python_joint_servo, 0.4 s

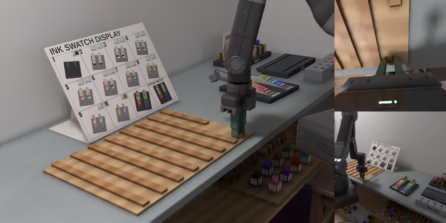R joints -48 48 119 0 13 27, 321 196 25, 0 0 -100, 36 -93 0, 21. Torso joints 466. Base. Camera -626 911 566, 82 -43 -37, -48 -88 -4
arm.servo_j([-0.843, 0.841, 2.077, 0.002, 0.220, 0.473])
arm.gripper.move(0.021)
torso.move(0.466)
base.move(0.000, 0.000, 0.000)

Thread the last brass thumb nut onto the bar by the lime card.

arm.servo_j([-0.841, 0.791, 2.081, 0.001, 0.265, 0.471])
arm.gripper.move(0.000)
